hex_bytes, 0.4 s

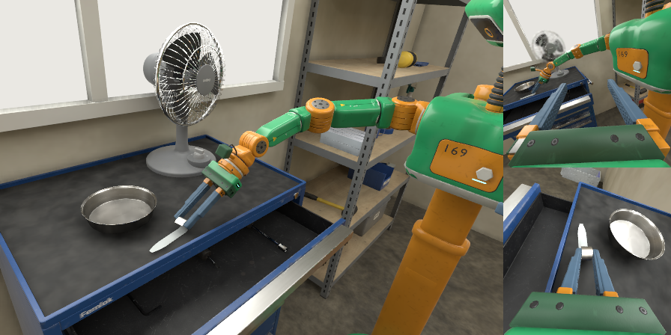R -102 405 543, -59 60 -54, -75 -17 63, 20. L 452 232 414, -48 7 87, 87 11 47, 80. Camera 538, 4 44 90, 99 -10 0

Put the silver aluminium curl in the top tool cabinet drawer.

91E7576D28277F085CD1D7FE7FA801800800800000
